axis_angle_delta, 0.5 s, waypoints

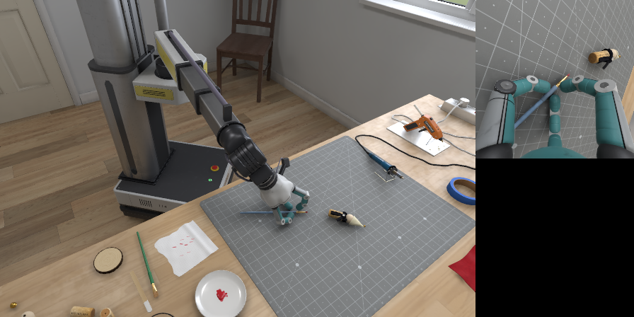R 637 -589 761, 56 13 -82, 59 -75 29, 18, tips 0 -16 133, 15 9 133, -15 9 133. Camera 582 -1155 1437, -15 74 -66, 98 21 2

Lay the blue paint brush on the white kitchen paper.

position: -0.1 0.0 -0.3; rotation: -0.18 0.98 -0.02 1.6; gripper: 0.3; thumb: 0.0 0.7 0.0; index: -0.9 -0.5 0.0; middle: 0.8 -0.4 0.0
